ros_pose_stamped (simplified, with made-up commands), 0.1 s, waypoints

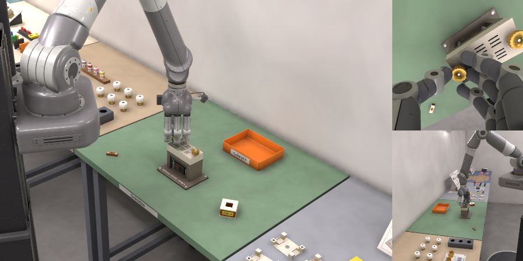R 441 255 129, 0 0 -100, -15 -99 0, 20, tips 0 -20 175, 30 12 176, 0 23 179, -30 10 175. Base. Camera 62 -1297 1123, 24 82 -52, 97 -25 4
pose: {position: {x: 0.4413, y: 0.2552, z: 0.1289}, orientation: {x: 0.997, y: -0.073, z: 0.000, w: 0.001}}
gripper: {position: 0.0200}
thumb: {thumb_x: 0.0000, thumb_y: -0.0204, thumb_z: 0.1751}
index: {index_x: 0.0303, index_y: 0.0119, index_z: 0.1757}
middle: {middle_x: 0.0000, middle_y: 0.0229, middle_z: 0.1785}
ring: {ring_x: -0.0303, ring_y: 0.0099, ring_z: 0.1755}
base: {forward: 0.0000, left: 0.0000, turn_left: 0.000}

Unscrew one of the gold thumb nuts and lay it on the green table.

pose: {position: {x: 0.4412, y: 0.2537, z: 0.1296}, orientation: {x: 0.956, y: 0.294, z: 0.001, w: 0.001}}
gripper: {position: 0.0055}
thumb: {thumb_x: 0.0000, thumb_y: -0.0116, thumb_z: 0.1716}
index: {index_x: 0.0303, index_y: 0.0121, index_z: 0.1759}
middle: {middle_x: 0.0000, middle_y: 0.0122, middle_z: 0.1754}
ring: {ring_x: -0.0303, ring_y: 0.0107, ring_z: 0.1761}
